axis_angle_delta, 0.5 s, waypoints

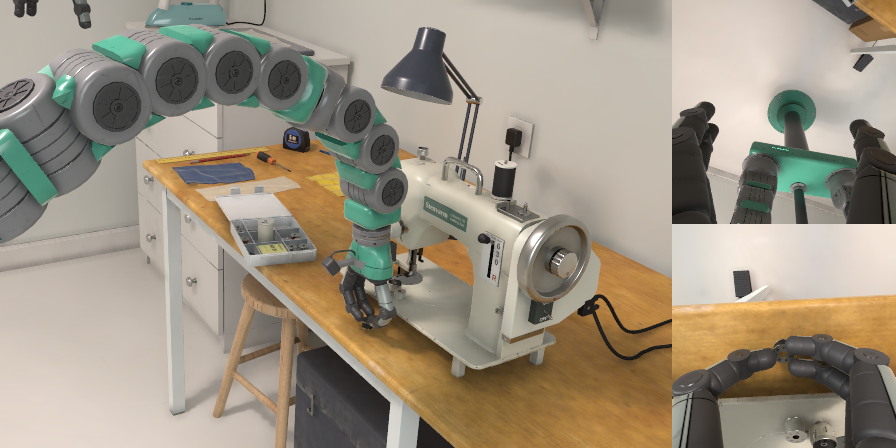R 753 -296 24, 3 -1 -100, 25 97 0, 8, tips 0 -15 129, 12 9 130, -12 11 131. L 504 199 467, 0 0 -100, 16 -99 0, 126, tips 0 75 145, 12 -74 147, -12 -74 147. Camera -134 -1046 672, 67 63 -38, 70 -71 5

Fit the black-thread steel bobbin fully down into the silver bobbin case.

right position: 1.7 1.1 4.5; rotation: -0.32 -0.95 0.00 12.1; gripper: 0.0; thumb: 0.0 0.5 -0.2; index: 0.0 -0.2 -0.1; middle: 0.0 -0.5 -0.3
